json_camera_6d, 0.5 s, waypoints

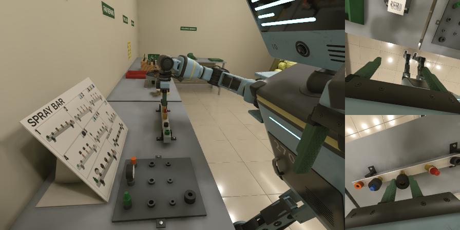R -44 -71 937, -4 90 43, 6 43 -90, 33. L 187 94 183, -3 91 42, -10 -42 90, 110. Base. Camera 1303, 4 -91 -42
{"right": {"position": [-0.044, -0.071, 0.937], "rotation": [0.998, 0.007, 0.069, 0.059, 0.428, -0.902], "gripper": 0.033}, "left": {"position": [0.187, 0.094, 0.183], "rotation": [-0.994, 0.011, -0.105, -0.100, -0.421, 0.902], "gripper": 0.110}, "base": [0.000, 0.000, 0.000]}

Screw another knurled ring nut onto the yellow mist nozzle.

{"right": {"position": [-0.045, -0.056, 0.944], "rotation": [0.998, 0.003, 0.068, 0.060, 0.425, -0.903], "gripper": 0.025}, "left": {"position": [0.187, 0.094, 0.183], "rotation": [-0.994, 0.011, -0.105, -0.100, -0.421, 0.902], "gripper": 0.110}, "base": [0.000, 0.000, 0.000]}
